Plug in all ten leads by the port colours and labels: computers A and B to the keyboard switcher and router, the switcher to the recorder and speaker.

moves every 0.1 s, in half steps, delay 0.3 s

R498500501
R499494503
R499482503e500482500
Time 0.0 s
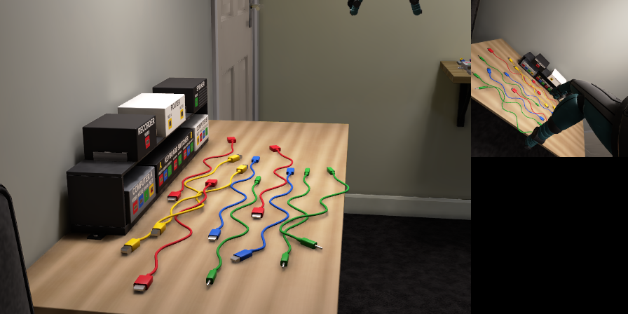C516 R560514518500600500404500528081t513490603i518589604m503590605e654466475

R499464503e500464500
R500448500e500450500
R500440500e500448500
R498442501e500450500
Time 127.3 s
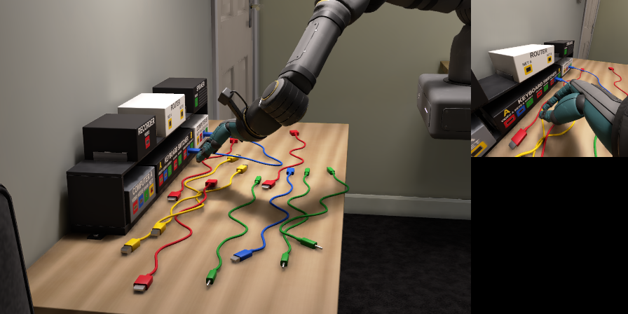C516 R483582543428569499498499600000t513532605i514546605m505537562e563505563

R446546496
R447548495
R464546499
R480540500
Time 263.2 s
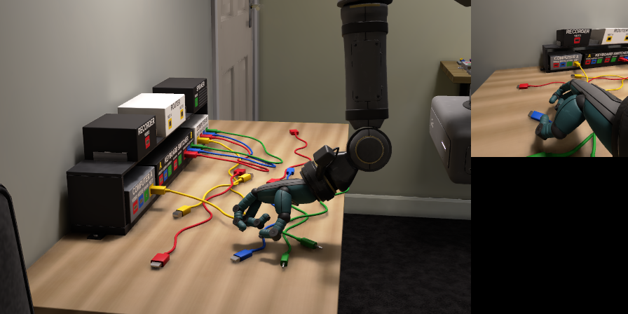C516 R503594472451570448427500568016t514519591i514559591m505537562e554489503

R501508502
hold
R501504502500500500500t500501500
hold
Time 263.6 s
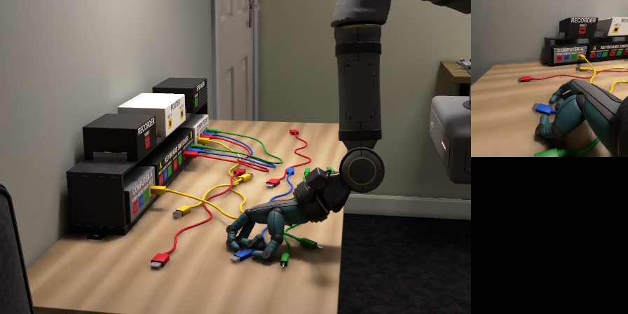C516 R501600470451570448427500569016t514519590i514559591m505537562e552495501

hold
Rt499500501i499500501
Rt500505501i500496501
Rt500505500
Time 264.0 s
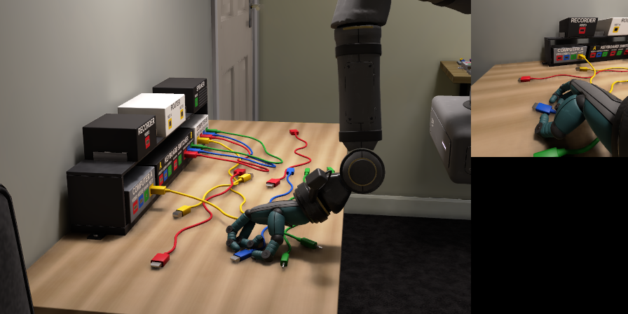C516 R502600471451570448427500569016t515520590i515559591m505537562e552495501

Ri500495500
R500502500i500495500
Rt499502500i500495500
Ri500495500
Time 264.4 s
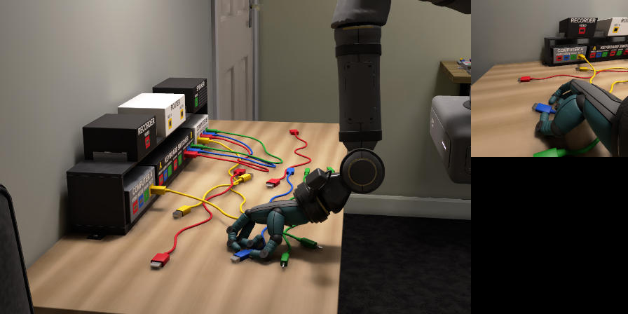C516 R501600471451570448427500569012t515523591i515556592m505537562e552495501

Rt499497500i500495500
Rt499498500i500499500
Rt500503499i501497499m500500499
Rt500508497i501494497m500500497
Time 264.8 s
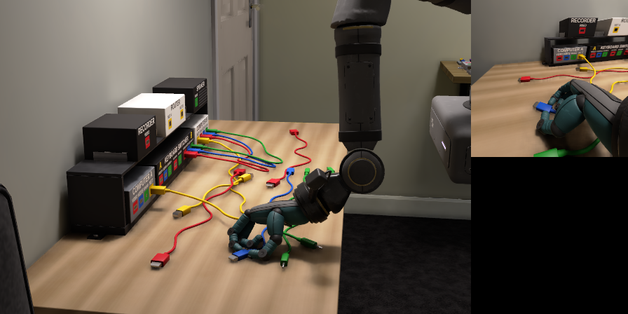C516 R501600471451570448427500569007t515525591i515552591m505537562e552495501

Rt501511496i502491495
Rm500500497
Rt500510496m500500497
Rt500510496i501491495
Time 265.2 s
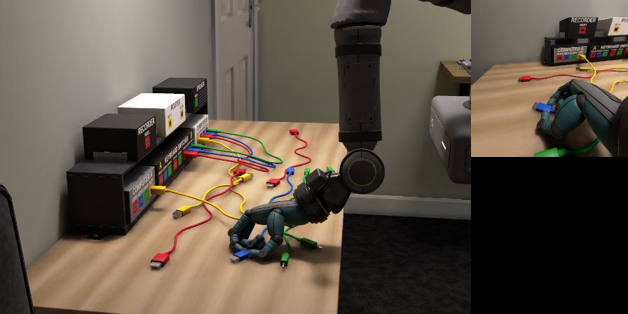C516 R501600470451570448427500569005t515525590i515550591m505537561e552495501

Rm500500497
Ri501490495
hold
Rm500500498
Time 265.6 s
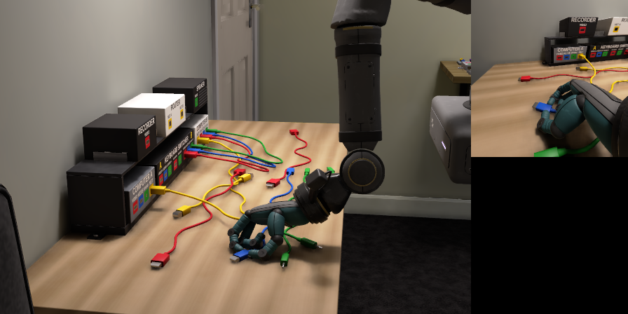C516 R502600470451570448427500569005t515526590i516550591m505537557e552495501

R501498502
R501492502
R500478500m500501498
R498458496t500507497i501493496
R493446475498498501500t500504498i501495498
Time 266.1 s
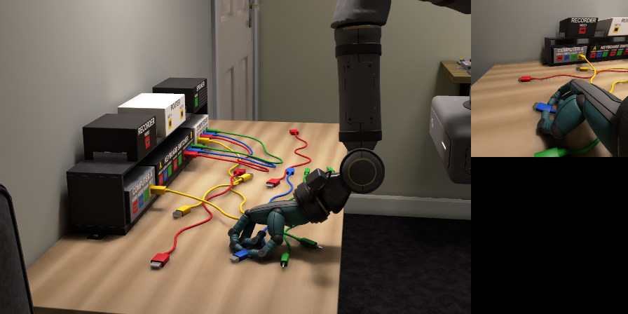C516 R502600470451570448427500569005t515526590i515550592m505537554e552495501

R483448444498496501500
R475460410500492500500
R469476389500492500500
R467488379500492500500
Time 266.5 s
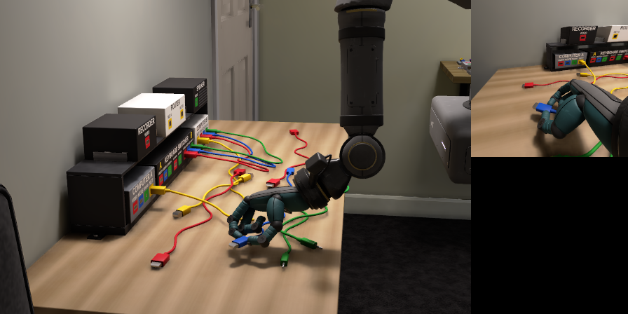C516 R501593468451569447427500568006t515526590i515550592m505538553e554490502

R466494377500492500500
R464492400500500500500t501506498i501494497
R457490443500516500500
R456488496500532500500t501508497i502492496
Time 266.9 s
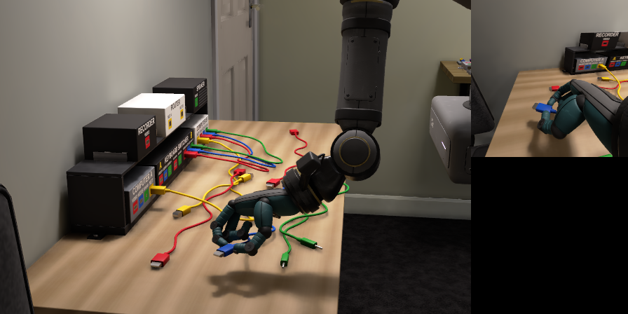C516 R495589447454570445424500565006t515526590i515550592m505538553e556490494

R463490539501542502500t500504499i501495498
R469490567501544502500
R471490577501546502500
R470490579502546499500
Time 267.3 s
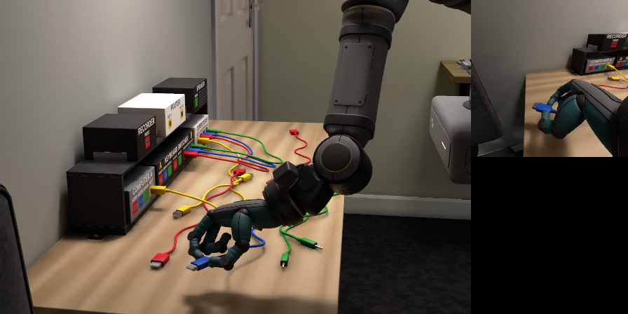C516 R487588439448570451431500573005t515526590i516550592m505538553e557496487

R470490579502546499500
R474492582502546499500
R477494590503546501500
R486498601503544501500
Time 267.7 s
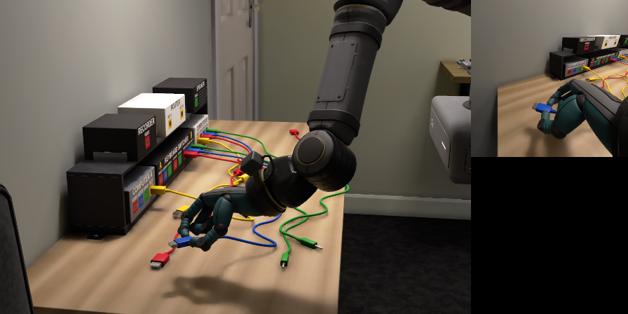C516 R482586451437570466452499588006t515526591i515550592m505538553e556497488

R497502614503542501500
R508504624502540499500
R514506628502540499500
R511508627502538499500
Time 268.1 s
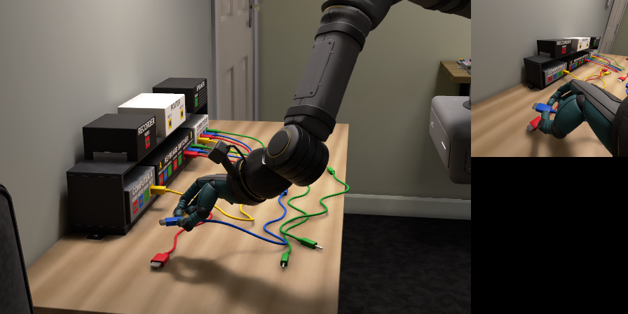C516 R478585470430570488482498598006t515526591i515550592m505538553e554500491

R503512624502536499500
R486516605502530499500
R461522575500520500500
R447524544
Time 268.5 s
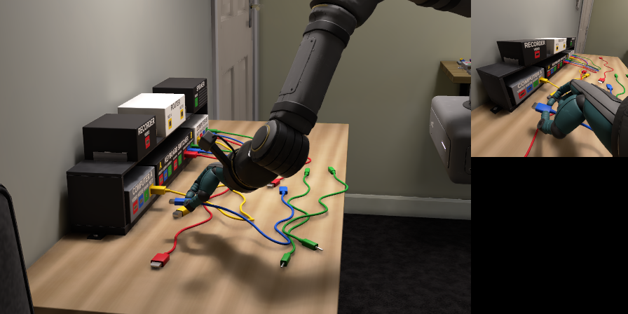C516 R479586490429570504503497600006t515525591i515550592m505538553e552498498

R447522524
R459516512t501506498i501495497
R472510506500500500500t501507497i501494496
R484506503t501506498i501495497
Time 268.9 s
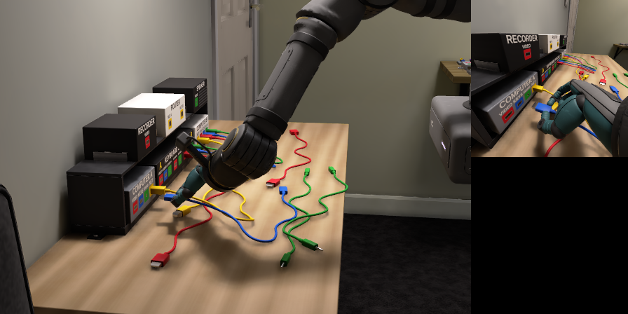C516 R473591506431570515518497598006t515525591i515549592m505538553e550504502

Rt501505498i501496498
hold
Ri500496498
hold
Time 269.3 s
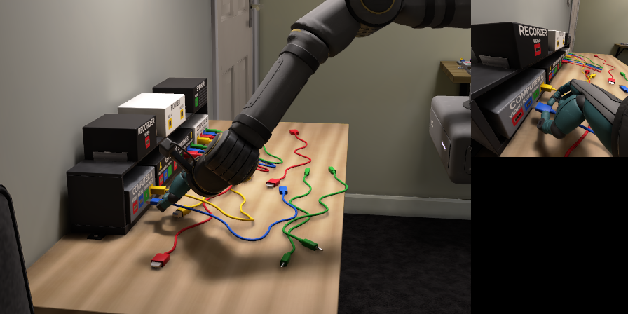C516 R468593507431571515518497598006t515525591i516550592m505538553e549511502

hold
hold
R496498502
R493498503
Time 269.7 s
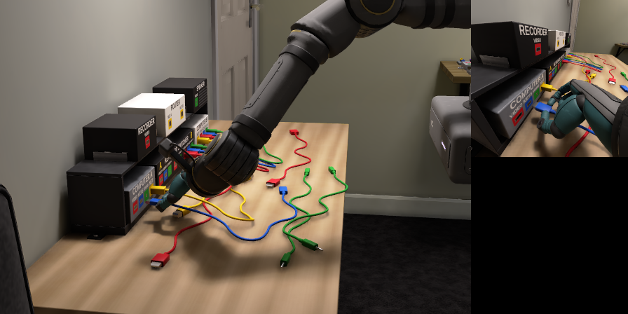C516 R468593507431570515518497598006t515525591i515550592m505538553e549511502

R491498504497498499500
R493498503
R495498502
R495500502
hold
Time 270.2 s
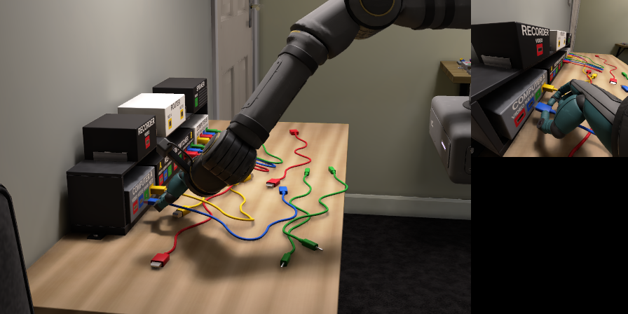C516 R467593507431571515518497598006t515525591i515550592m505538553e549512502

R495498502
hold
R495498502
Rt500505498i501495498
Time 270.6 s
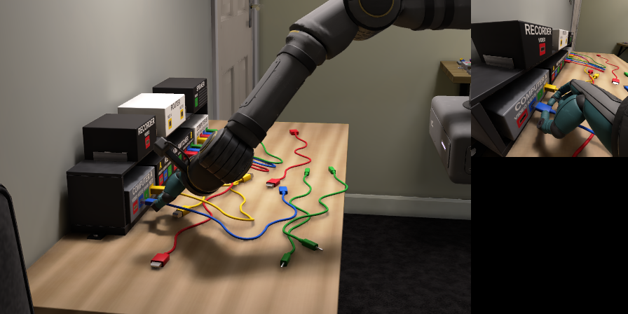C516 R466593508431571514517498599006t516525591i515550592m505538553e549512503

Rt500506498i501494497
Rt500507497i501493496
Rt501508497i502492496
Rt501509496i502491495
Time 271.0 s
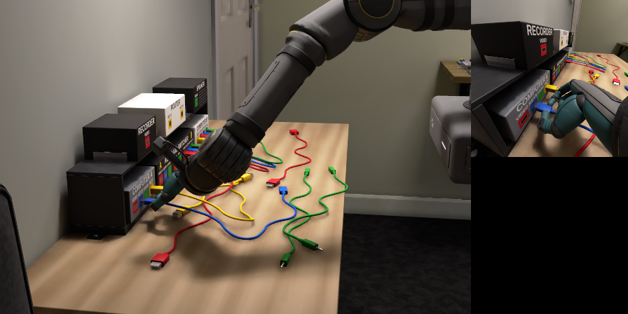C516 R465593508431571514517498599006t515526590i515550592m505538553e549513503

Rt501510496
hold
hold
hold
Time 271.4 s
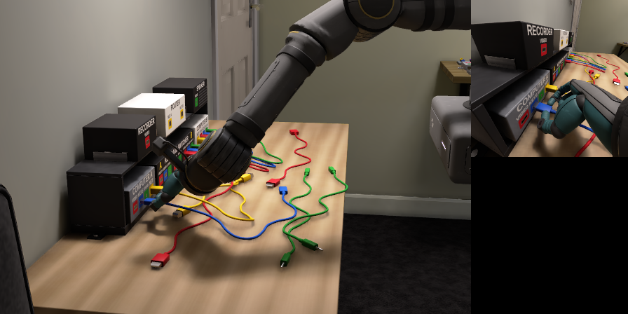C516 R465593508431571514517498599006t515526590i516550591m505538553e549513503

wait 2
R495498502t502515492i502486491
R493498503t502519489i503483488
R490498502
R490498502t503520489i503482488
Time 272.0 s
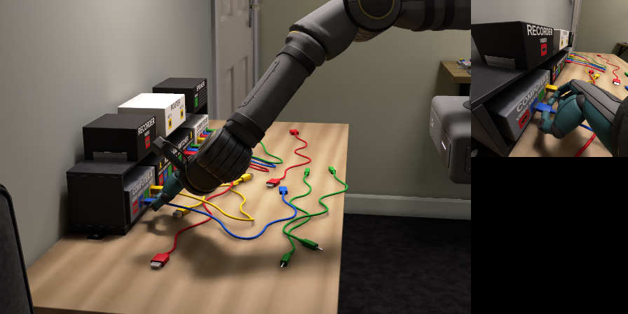C516 R465593508431571514517498599006t515526590i516550591m505538553e549513503

R488498503
hold
hold
hold
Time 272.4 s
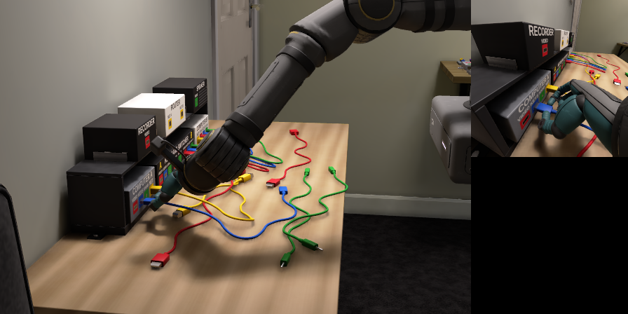C516 R464593508431571514517498598005t514526590i516550591m505538553e549513503

hold
hold
R493502503
R490502502
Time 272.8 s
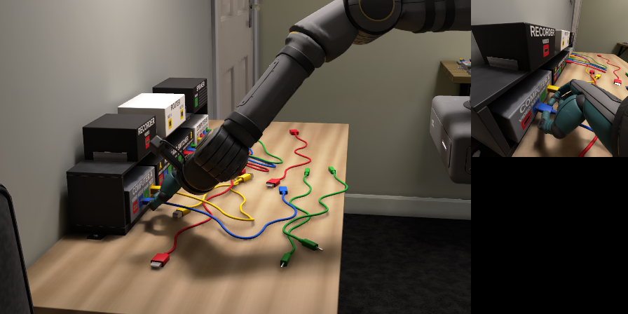C516 R464592508431571514517498599005t515526591i515550591m505538553e549514503

R490502502
R489500500
R488498503
R489498505
R488498508
